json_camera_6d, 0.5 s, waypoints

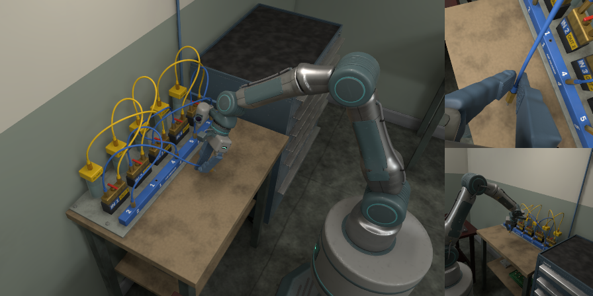R -73 66 1289, -42 81 41, -45 -57 68, 7. Base. Camera 1051, 3 -71 -70
{"arm": {"position": [-0.073, 0.066, 1.289], "rotation": [-0.788, -0.102, -0.607, -0.452, -0.574, 0.683], "gripper": 0.007}, "base": [0.000, 0.000, 0.000]}

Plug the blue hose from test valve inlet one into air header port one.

{"arm": {"position": [-0.129, 0.050, 1.268], "rotation": [-0.410, -0.587, -0.698, -0.434, -0.548, 0.715], "gripper": 0.000}, "base": [0.000, 0.000, 0.000]}
